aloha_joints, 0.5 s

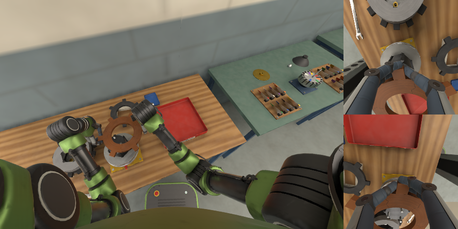R joints -46 15 107 -7 -85 -165, 440 137 1039, -6 2 -100, -87 -50 5, 9, tips 0 -14 143, 12 4 144, -12 21 146. L joints 32 -7 133 22 -95 154, 386 365 1038, -6 -4 -100, 100 -5 -5, 10, tips 0 14 144, 12 -5 145, -12 -21 146. Torso joints 728. Base. Camera 101 1 1718, 52 -2 -85, -3 -100 0
[0.558, -0.120, 2.328, 0.378, -1.664, 2.686, 0.08, 0.000, 0.014, 0.144, 0.012, -0.005, 0.145, -0.012, -0.021, 0.146, -0.794, 0.259, 1.868, -0.128, -1.482, -2.882, 0.07, 0.000, -0.014, 0.143, 0.012, 0.004, 0.144, -0.012, 0.021, 0.146, 0.728, 0.000, 0.000, 0.000]

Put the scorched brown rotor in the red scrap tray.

[0.095, 0.068, 2.081, 0.299, -1.564, 2.799, 0.00, 0.000, -0.008, 0.132, 0.012, 0.008, 0.139, -0.012, 0.003, 0.135, -0.500, 0.134, 1.999, -0.131, -1.492, -2.874, 0.00, 0.000, 0.007, 0.133, 0.012, -0.007, 0.139, -0.012, -0.003, 0.137, 0.728, 0.000, 0.000, 0.000]
